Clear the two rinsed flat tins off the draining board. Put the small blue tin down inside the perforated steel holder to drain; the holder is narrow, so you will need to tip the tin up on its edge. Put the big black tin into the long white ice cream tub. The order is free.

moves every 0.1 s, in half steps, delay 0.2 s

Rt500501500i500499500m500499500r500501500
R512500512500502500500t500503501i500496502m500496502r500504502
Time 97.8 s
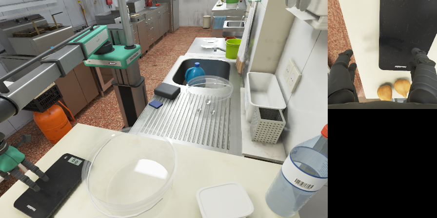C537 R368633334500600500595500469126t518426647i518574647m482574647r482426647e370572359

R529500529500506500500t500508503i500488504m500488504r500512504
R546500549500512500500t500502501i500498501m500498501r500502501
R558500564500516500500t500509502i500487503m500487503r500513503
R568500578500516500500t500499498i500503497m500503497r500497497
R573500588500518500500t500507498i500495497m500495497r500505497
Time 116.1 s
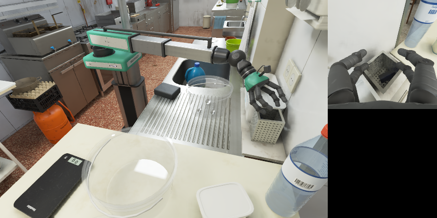C537 R601607387542549424412500452068t518458646i518542646m482542647r482458646e554576447

hold
hold
R478502513502494500500t500498500i500502500m500502500r500498500
R455504527502488500500t500496500i500504500m500504500r500496500
R433504542502482500500t500495500i500505500m500505500r500496500
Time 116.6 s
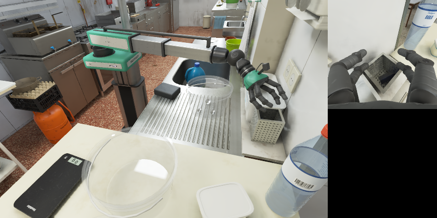C537 R600605388543547423413500451068t518458646i518542646m482542647r482458646e554576449

R424508552504476502500r500497500
R414510561504474502500t500490500i500510500m500510500r500490500
R406508563504472504500t500485500i500518500m500517500r500482500
R404510565504472504500t500476500i500521501m500524500r500475500
R406510565504472504500t500484501i500520500m500520500r500480500
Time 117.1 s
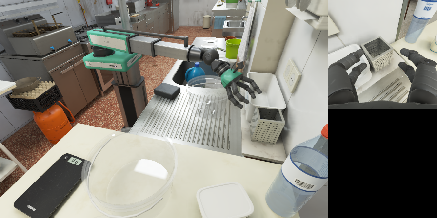C537 R577607404559550436426500433092t518445646i518554647m482554647r482446647e521576458

R406510563504472504500t500489501
R406510563502472504500t500496500
R408510565502470504500t500497500
R408510567504470506500
R410514567504470506500
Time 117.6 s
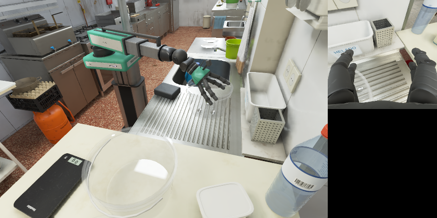C537 R554609420570554453444500417126t518427647i518574646m482574647r482426647e495576465

R412516569504470508500
R414518571502468510500
R418520573502466512500
R422524576504464514500
R426526578504462516500
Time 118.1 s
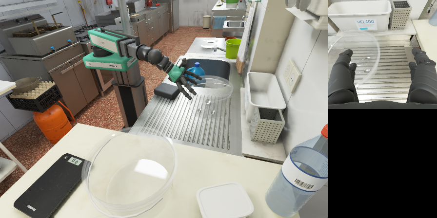C537 R529613440576560477471500404126t518426647i518574647m482574647r482426647e467576472

R430530582503460520500
R437534586501460522500
R447538588499458526500
R457540591497456530500
R467544597493454534500
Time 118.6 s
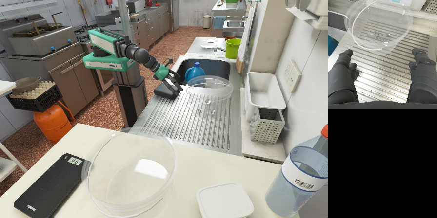C537 R509621464568573505508499400126t518426647i518574647m482574647r482426647e452576479

R475544601489452536500
R487542602483450539500
R495536604479448539500
R497528604477450537500
R495522598475454533500
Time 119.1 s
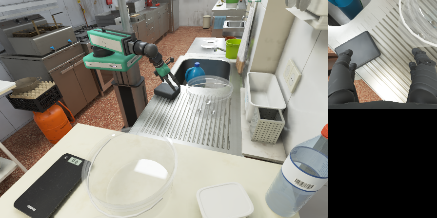C537 R501633492534592519552499414126t518426647i518574647m482574647r482426647e459577494

R495514584477460527500
R496508572479466521500
R496502554484474514500
R497500538488482508500
R499500518
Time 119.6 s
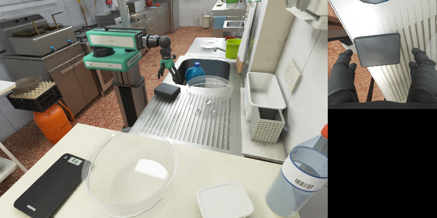C537 R499638517502600502582500442126t518426647i518574647m482574647r482426647e474576525

hold
R500500500
hold
hold
hold
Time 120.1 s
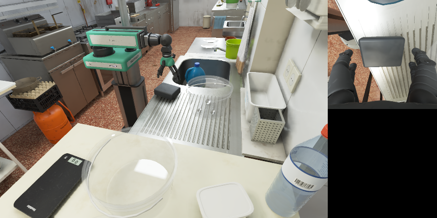C537 R498638519501600500584499445126t518426647i518574647m482574647r482426647e475576528

Rt500499499i500502499m500502499r500498499
Rt500492495i500509496m500509496r500491496
Rt500481488i500519489m500519489r500481489
Rt500477483i500524484m500524484r500476484
Rt500480484i500520485m500521485r500479485
Rt500490490
Rt500497496m500506495
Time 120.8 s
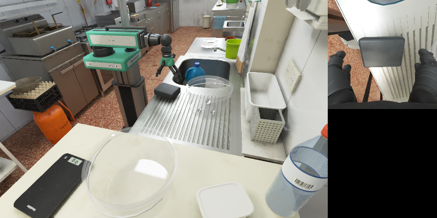C537 R499638519501600500584499445126t518409636i518590638m482590638r482410638e475576528

hold
hold
R500506500
R500518500e502518500
R500534500e502532500
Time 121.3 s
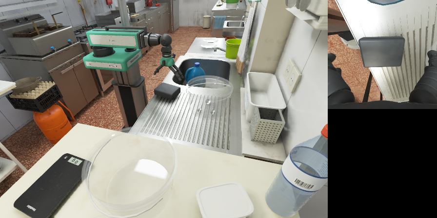C537 R498638519501600500584499445126t518400627i518599631m482602628r482398628e475576528

R500548500e502542500
R500554500e502544500
R500554500e502544500
R500548500e502544500
R500536500e502536500
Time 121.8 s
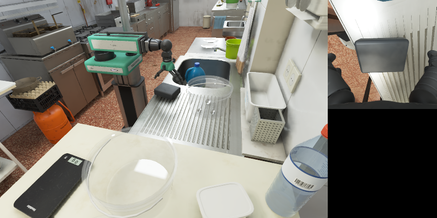C537 R498647519501600500584499445126t518400627i518599631m482602629r482398628e475585528

hold
hold
hold
hold
hold
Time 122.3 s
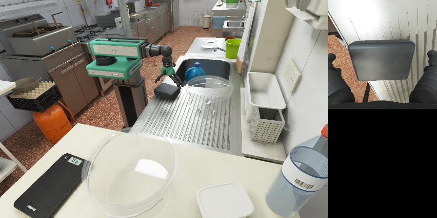C537 R498654519501600500584499445126t518400627i518599631m482602629r482398628e475593528

R500506500e502506500
R500520500e502520500
R500532500e502532500
R500532500e502530500
R500518500e502518500
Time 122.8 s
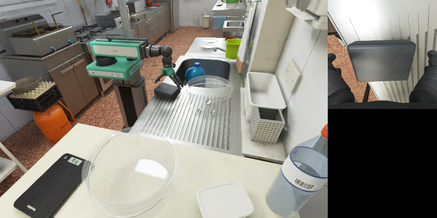C537 R498656519501600500584499445126t518400627i518599631m482602629r482398628e475594528

hold
hold
hold
hold
Rt500507506i500493504m500493504r500507504
Rt500513511i500487508m500487508r500514508
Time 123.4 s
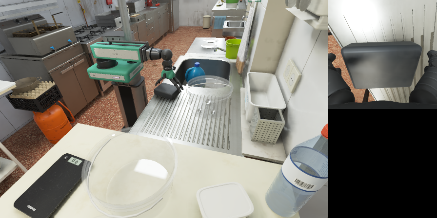C537 R498660519501600500584499445126t518400627i518599631m482602629r482398628e475599528

Ri500487508m500487508r500513508
Rt500511509i500489508m500488509r500512509
Rt500499500i500501500m500488508r500506504
Rt500501500i500496502m500497501r500503501
Rt500511504i500480508m500483507r500516507
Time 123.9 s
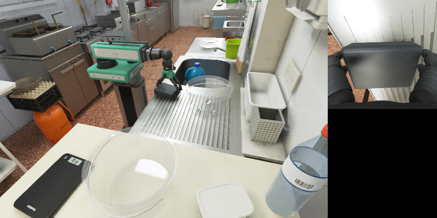C537 R498660519501600500584499445126t518411637i518589637m482590637r482409636e475599528

Rt500522509i500466512m500470511r500531512
Rt500526510i500459512m500462512r500539513
Rr500539512
Rm500463511
Rr500537512
Rr500536512
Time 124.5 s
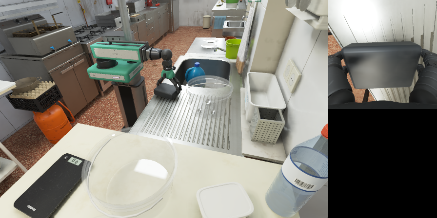C537 R498660519501600500584499445126t518414638i518587638m482587638r482413637e474599528

R500498500
R500492500e502492500
R500480500e504480500
R500464500e502466500
R500450500e502458500
